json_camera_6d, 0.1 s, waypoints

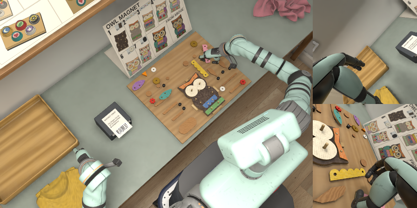R 245 -198 1574, -3 34 94, -98 -21 4, 18, tips 14 18 90, 14 61 92, 6 37 62. L -233 198 1145, -2 38 93, 67 69 -27, 81, tips 13 10 103, 18 -89 104, 3 -90 105. Base. Camera 1431, 2 -38 -93
{"right": {"position": [0.245, -0.198, 1.574], "rotation": [-0.211, 0.916, -0.341, -0.977, -0.208, 0.044], "gripper": 0.018, "thumb": [0.014, 0.018, 0.090], "index": [0.014, 0.061, 0.092], "middle": [0.006, 0.037, 0.062]}, "left": {"position": [-0.233, 0.198, 1.145], "rotation": [0.741, -0.616, 0.268, 0.671, 0.691, -0.267], "gripper": 0.081, "thumb": [0.013, 0.010, 0.103], "index": [0.018, -0.089, 0.104], "middle": [0.003, -0.090, 0.105]}, "base": [0.000, 0.000, 0.000]}

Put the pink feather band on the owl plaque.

{"right": {"position": [0.245, -0.222, 1.583], "rotation": [-0.121, 0.935, -0.333, -0.991, -0.130, -0.007], "gripper": 0.018, "thumb": [0.014, 0.018, 0.090], "index": [0.014, 0.061, 0.092], "middle": [0.006, 0.037, 0.061]}, "left": {"position": [-0.234, 0.199, 1.146], "rotation": [0.741, -0.616, 0.268, 0.671, 0.691, -0.267], "gripper": 0.081, "thumb": [0.013, 0.010, 0.103], "index": [0.018, -0.089, 0.104], "middle": [0.003, -0.090, 0.105]}, "base": [0.000, 0.001, -0.001]}
